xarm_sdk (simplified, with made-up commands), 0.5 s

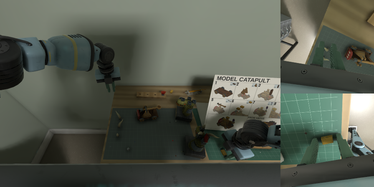R 290 -406 16, 1 1 -100, -99 -14 -1, 42. L 560 149 173, 0 1 -100, 19 -98 -1, 15. Base. Camera 90 -1 642, 68 0 -73, -1 -100 0
right.set_servo_cartesian([290.2, -406.2, 16.5, -179.4, 0.2, -81.7])
right.set_gripper_position(323)
left.set_servo_cartesian([560.3, 149.4, 173.2, -179.6, 0.2, 11.1])
left.set_gripper_position(115)
base.move(0.0, 0.0, 0.0)

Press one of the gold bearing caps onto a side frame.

right.set_servo_cartesian([290.1, -406.1, 13.0, -179.4, 0.2, -81.7])
right.set_gripper_position(14)
left.set_servo_cartesian([560.3, 149.5, 173.2, -179.6, 0.2, 11.1])
